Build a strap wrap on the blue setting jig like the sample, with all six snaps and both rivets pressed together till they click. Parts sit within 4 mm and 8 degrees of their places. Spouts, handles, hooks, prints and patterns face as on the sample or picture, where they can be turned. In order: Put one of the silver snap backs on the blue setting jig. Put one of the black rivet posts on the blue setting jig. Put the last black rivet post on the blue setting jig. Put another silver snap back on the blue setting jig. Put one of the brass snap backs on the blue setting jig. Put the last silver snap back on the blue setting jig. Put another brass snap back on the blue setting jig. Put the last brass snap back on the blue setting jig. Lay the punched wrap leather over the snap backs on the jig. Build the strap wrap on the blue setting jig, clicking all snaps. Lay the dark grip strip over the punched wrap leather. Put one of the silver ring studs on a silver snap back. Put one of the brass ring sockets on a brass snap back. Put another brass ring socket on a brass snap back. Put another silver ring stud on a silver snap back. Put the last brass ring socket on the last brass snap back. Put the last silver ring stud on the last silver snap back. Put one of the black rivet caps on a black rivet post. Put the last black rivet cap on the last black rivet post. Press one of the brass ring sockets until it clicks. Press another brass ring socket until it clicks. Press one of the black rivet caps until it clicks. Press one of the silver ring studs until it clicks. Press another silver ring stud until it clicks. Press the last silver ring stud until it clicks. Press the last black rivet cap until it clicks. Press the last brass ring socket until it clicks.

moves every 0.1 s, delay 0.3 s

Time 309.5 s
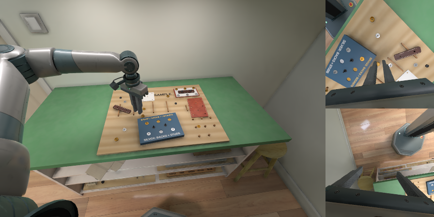C545 R633560273500600500403500522128e653517194 L463623370500600499417501556020e385544338 E512544

L463505544501502500500
L467507539501502500500
L474510529
L483511519e504505503
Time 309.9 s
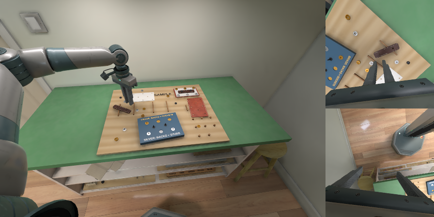C545 R633559273500600500403500522128e653517194 L449623387500600499419500559020e381545337 E512544

L491509509e504502503
hold
hold
hold
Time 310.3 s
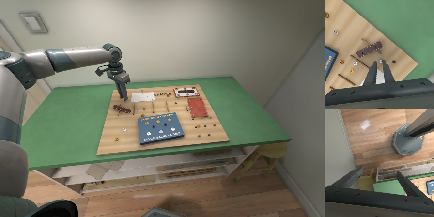C545 R633559273500600500402500522128e653517194 L439626399500600499420501560020e382548337 E512544

hold
hold
L500506500500501500500
L500512500
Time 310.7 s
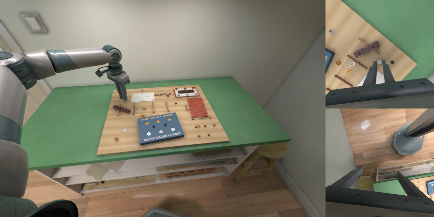C545 R633560273500600500402500522128e653517194 L438627400500600500420500560020e382548337 E512544

L500514500
L500510500
hold
hold
hold
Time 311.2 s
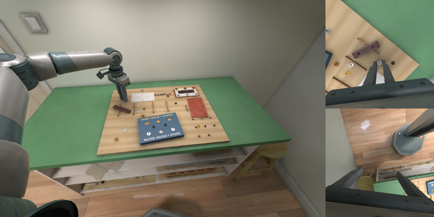C545 R633560273500600500403500522128e653517194 L438631400500600500421500561020e382550337 E512544

L499499499500500500480
hold
hold
L500500499
